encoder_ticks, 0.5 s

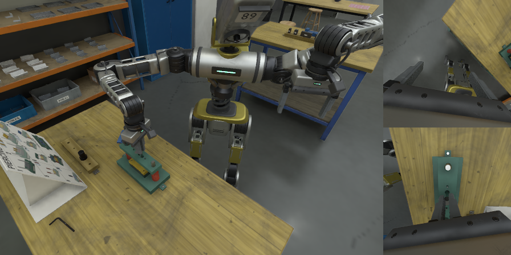R joints 80 65 -79 113 -93 93 153, 403 -286 156, 0 0 -100, 96 -27 0, 10. L joints -21 133 49 107 133 -94 45, 354 238 389, 0 0 -100, 0 -100 0, 110. Torso joints 476. Base. Camera 916 4 776, -73 -13 -67, -19 98 1
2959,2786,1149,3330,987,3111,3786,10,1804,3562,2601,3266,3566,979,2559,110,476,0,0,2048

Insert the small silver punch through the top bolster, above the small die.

2921,2783,1131,3325,952,3070,3784,0,1804,3562,2601,3266,3566,979,2559,110,476,0,0,2048
